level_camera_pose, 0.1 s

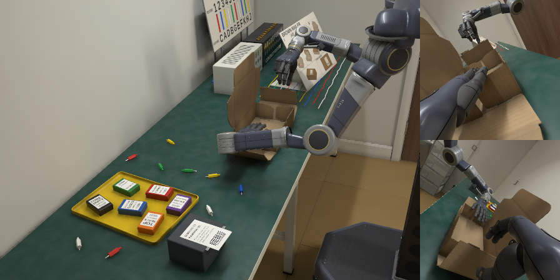R 273 710 1692, -24 91 -35, -49 -42 -76, 52, tips 15 15 125, 24 82 126, 6 82 125, -10 40 66, -21 39 59. L 128 850 1394, 29 89 36, -32 44 -84, 28, tips 49 -105 75, 27 -143 97, 5 -153 102, -17 -145 97, -40 -124 85. Base. Camera 858, -3 50 87, 100 5 0
R568677673476591465451458424052t500500500i500500500m500500500r500500500l500500500 L532712598529589536468544416028t500500500i500500500m500500500r500500500l500500500 B500500500

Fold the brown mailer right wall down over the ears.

R572682680473590464447455428054t500497500l500500501 L533714598531589534470543415028t499500501i500501500l499502502
